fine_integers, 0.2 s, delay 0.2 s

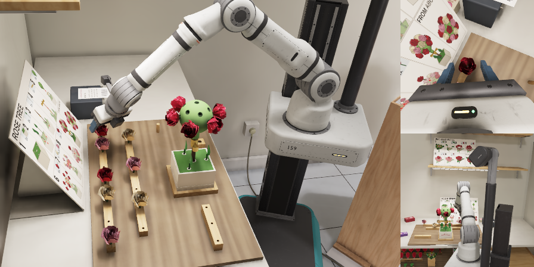R 263 -661 88, -34 -48 -81, -80 60 -3, 63. Base. Camera 1344 -228 870, -82 -9 -57, -16 98 8
26289,-66064,8755,11322,-23008,4010,6309,0,0,0

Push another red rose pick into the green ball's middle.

25941,-66500,7157,11284,-22939,4026,6309,-1,-2,0
